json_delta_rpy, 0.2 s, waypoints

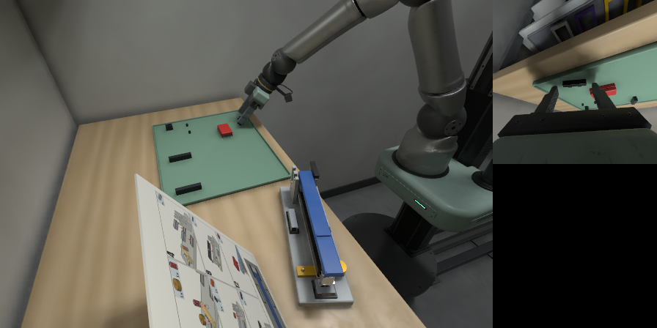R 534 -333 32, 56 -21 -80, 35 94 0, 66. Camera 801 447 469, -26 -74 -62, -94 35 -2

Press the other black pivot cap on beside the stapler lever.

{"arm": {"position": {"x": 0.0, "y": 0.0, "z": -10.0}}}
